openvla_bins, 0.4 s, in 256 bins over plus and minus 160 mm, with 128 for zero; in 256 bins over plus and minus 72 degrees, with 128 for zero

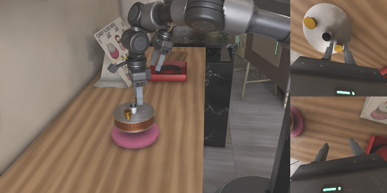R 44 -136 1177, -29 89 35, -27 -42 86, 66. L -23 9 961, 4 89 45, -19 -44 88, 33. Base. Camera 562, -5 -89 -45

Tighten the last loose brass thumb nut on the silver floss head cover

128 128 128 128 128 128 153 128 128 128 124 52 89 77 128 128 128
